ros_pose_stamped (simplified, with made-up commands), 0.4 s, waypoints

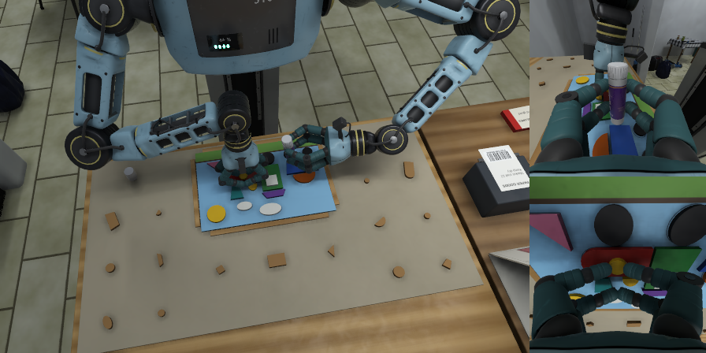R 269 -45 10, 18 0 -98, 0 100 0, 11, tips 19 -14 108, 19 14 108, -19 6 109, -19 -7 108. L 251 74 93, -17 -97 -17, -98 18 0, 17, tips 18 16 130, 19 -17 131, -19 -17 130, -19 16 130. Base. Camera 723 -53 805, -50 7 -86, 17 99 -2
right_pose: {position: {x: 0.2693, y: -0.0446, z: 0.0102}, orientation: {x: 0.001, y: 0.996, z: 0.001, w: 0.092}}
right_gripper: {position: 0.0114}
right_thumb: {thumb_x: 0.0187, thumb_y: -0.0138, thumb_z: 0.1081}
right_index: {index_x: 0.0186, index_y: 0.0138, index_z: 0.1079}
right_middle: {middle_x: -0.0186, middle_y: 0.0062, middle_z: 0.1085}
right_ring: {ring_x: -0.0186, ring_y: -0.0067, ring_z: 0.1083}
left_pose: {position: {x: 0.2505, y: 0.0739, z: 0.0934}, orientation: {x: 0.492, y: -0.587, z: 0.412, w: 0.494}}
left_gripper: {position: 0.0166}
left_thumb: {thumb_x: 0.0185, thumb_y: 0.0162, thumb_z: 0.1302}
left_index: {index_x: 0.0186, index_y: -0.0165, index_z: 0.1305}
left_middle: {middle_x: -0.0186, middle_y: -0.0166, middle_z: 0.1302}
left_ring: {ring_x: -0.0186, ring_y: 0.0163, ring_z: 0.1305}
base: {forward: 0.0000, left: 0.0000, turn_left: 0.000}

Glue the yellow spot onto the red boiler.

right_pose: {position: {x: 0.2720, y: -0.0470, z: 0.0210}, orientation: {x: 0.001, y: 0.996, z: 0.001, w: 0.093}}
right_gripper: {position: 0.0190}
right_thumb: {thumb_x: 0.0187, thumb_y: -0.0174, thumb_z: 0.1082}
right_index: {index_x: 0.0186, index_y: 0.0178, index_z: 0.1080}
right_middle: {middle_x: -0.0186, middle_y: 0.0136, middle_z: 0.1087}
right_ring: {ring_x: -0.0186, ring_y: -0.0133, ring_z: 0.1085}
left_pose: {position: {x: 0.2505, y: 0.0740, z: 0.0936}, orientation: {x: 0.492, y: -0.587, z: 0.412, w: 0.494}}
left_gripper: {position: 0.0016}
left_thumb: {thumb_x: 0.0185, thumb_y: -0.0058, thumb_z: 0.1201}
left_index: {index_x: 0.0186, index_y: 0.0202, index_z: 0.1067}
left_middle: {middle_x: -0.0186, middle_y: 0.0193, middle_z: 0.1073}
left_ring: {ring_x: -0.0186, ring_y: -0.0186, ring_z: 0.1086}
base: {forward: -0.0001, left: 0.0000, turn_left: 0.000}
